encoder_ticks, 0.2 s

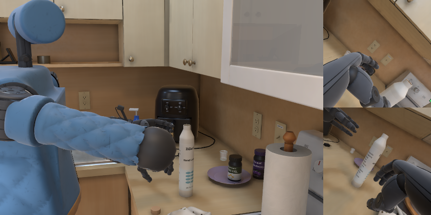R joints 81 24 -113 129 2 -82 111, 414 7 144, 35 24 -91, 89 22 40, 46, tips 17 15 124, 26 77 125, 6 78 125, -15 78 121. L joints 2 53 -24 130 -15 -29 148, 481 204 238, 55 -82 -13, -83 -56 0, 81, tips 16 2 124, 28 -95 125, 6 -96 125, -17 -95 121. Torso joints 498. Camera 213 -940 570, 22 96 -20, 97 -23 0
2969,2318,763,3513,2075,1115,3306,46,17,15,124,26,77,125,6,78,125,-15,78,121,2069,2652,1775,3525,1877,1715,3726,81,16,2,124,28,-95,125,6,-96,125,-17,-95,121,498

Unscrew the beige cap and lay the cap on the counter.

done
